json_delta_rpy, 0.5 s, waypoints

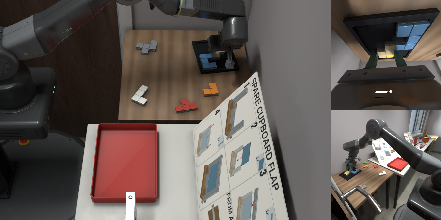R 752 207 29, -7 56 -83, -99 -13 0, 47. Base. Camera 503 -879 1033, 4 63 -78, 100 -3 2

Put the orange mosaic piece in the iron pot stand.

{"arm": {"position": {"x": -0.2, "y": 0.6, "z": -1.1}, "rotation": {"roll": -0.1, "pitch": 0.1, "yaw": -0.3}, "grip": 0.56}}
